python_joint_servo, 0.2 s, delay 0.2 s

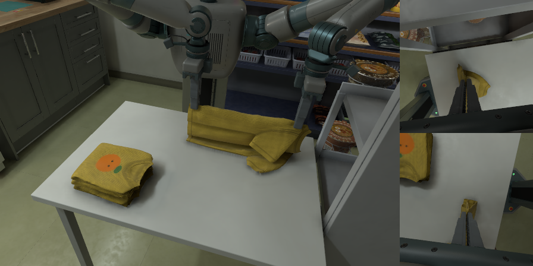R joints 121 15 -105 116 -65 72 12, 455 8 156, 0 0 -100, -99 17 0, 4. L joints -34 132 34 119 117 -68 128, 501 333 155, 0 0 -100, 99 -16 0, 4. Torso joints 599. Base. Camera 1204 85 612, -79 -6 -60, -11 99 5
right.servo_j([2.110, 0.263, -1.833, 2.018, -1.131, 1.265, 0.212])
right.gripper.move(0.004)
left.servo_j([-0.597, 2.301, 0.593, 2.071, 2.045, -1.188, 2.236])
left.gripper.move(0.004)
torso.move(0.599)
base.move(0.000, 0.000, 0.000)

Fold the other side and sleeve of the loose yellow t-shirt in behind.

right.servo_j([2.141, 0.250, -1.819, 2.070, -1.106, 1.244, 0.267])
left.servo_j([-0.535, 2.264, 0.572, 2.135, 2.044, -1.210, 2.258])
torso.move(0.600)
